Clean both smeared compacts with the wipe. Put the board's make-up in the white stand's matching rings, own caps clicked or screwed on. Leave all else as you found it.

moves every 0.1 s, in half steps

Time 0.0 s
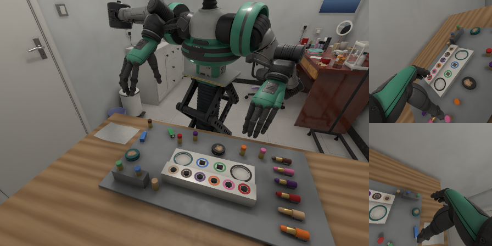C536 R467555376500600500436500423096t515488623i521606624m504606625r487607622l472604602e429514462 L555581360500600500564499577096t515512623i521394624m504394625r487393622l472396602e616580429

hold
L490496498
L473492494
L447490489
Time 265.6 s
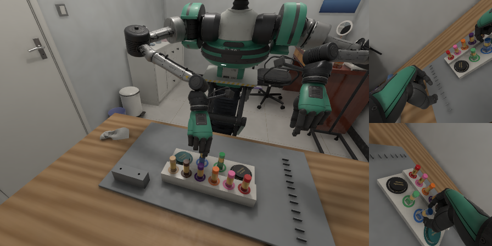C536 R515604353499600499513499401015t515526624i516568626m506545572r490541565l478540558e452533432 L584581354500600501532499595015t515474625i516432626m506457574r490460566l479461560e671541410

R500498500500410500500m500500502l501500501e484460515
R500500500499418499500
R499496496499426499500i499500500m500499501
R497498497501430499500m500499501l500499501
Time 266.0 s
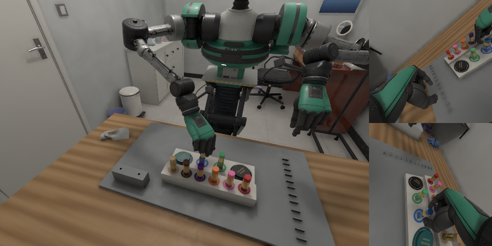C536 R515604352499600499563499422015t515526624i515568626m506544573r490541565l479540559e450527434 L584582354500600501532499595015t515474625i516432626m506457574r490460566l479461560e671541410

R501498499501428499500r500499501
R501498501500422500500e515568492
R500498500500416500500
R499500501500406500500
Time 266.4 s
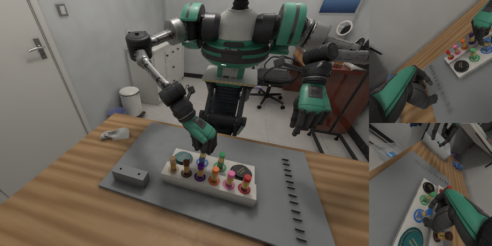C536 R514603353499600499594500465015t515526624i515568626m506543574r490540566l478539560e453538432 L584582354500600501532499595015t515474625i516432626m506457574r490460566l479461560e671541410

R501498499500398500500
R501500499500394500500
R501498499501394501500t500502500i500496500
R500498500500410503500t500504500i500494500e601490442
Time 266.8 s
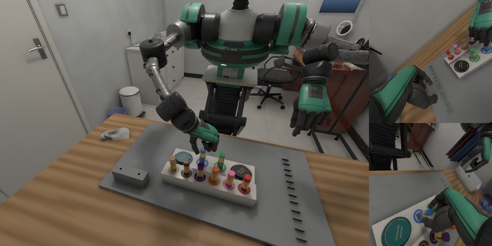C536 R515603352501600499594500535014t515526624i515567626m506543574r490540566l478539560e469542421 L584582354500600501532499595015t515474625i516432626m506457574r490460566l479461560e671541410

R500496500500432503500t500504500i500493500
R499498501500462503500t500504500i501493500
Rt500504500i501493500
R497500500499496501500t500499500i500497499
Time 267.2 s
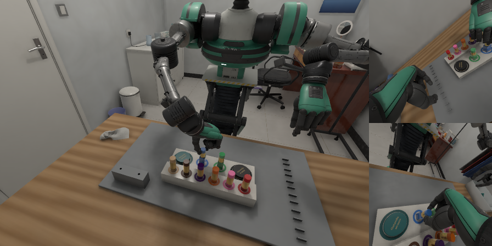C536 R515603353500600499583501556008t515529625i516560626m506543574r490540566l478539560e480540415 L584582354500600501532499595015t515474625i516432626m506457574r490460566l479461560e671541410

Rt501505499i501494498r500500499l501500499
Rt501510497i502490496m500500497r500500497l501500497
Rt501514496i502488496
Rm500500497r500500497
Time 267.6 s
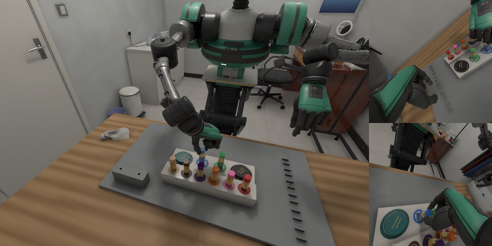C536 R515603353500600498582501557006t515530624i516559625m506544571r490540564l479539557e480540415 L584582354500600501532499595015t515474625i516432626m506457574r490460566l479461560e671541410

Rt501514496i502488496m500500497r500500497l501501497
Ri502487496m500500497
R500500500500512500500m500500497r500500497
R500500500500534500500m500500497r500500497l500500498
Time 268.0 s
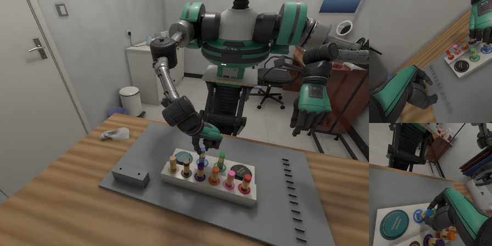C536 R515603352500600498585501552006t515530624i516559626m506544568r490540561l479540555e479541416 L584582354500600501532499595015t515474625i516432626m506457574r490460566l479461560e671541410

R497500500500562500500
R497502500500586500500m500500497r500501497l500500498e402502553
R499502501499602499500
R499502501499608499500t503513496m500500497l500501499e406486566
